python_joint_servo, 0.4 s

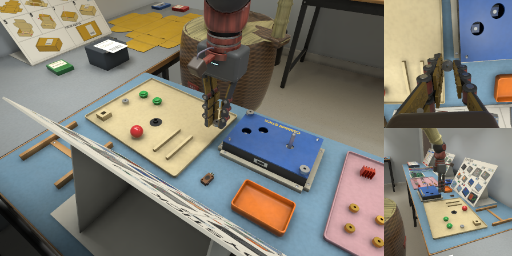R joints -39 7 36 99 -1 37 -149, 419 315 92, 1 -1 -100, -16 99 -1, 17. Torso joints 247. Camera 764 599 457, -51 -55 -66, -72 69 -1
arm.servo_j([-0.687, 0.118, 0.637, 1.732, -0.019, 0.648, -2.606])
arm.gripper.move(0.017)
torso.move(0.247)

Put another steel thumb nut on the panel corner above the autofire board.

arm.servo_j([-0.746, 0.176, 0.638, 1.682, -0.010, 0.638, -2.877])
arm.gripper.move(0.010)
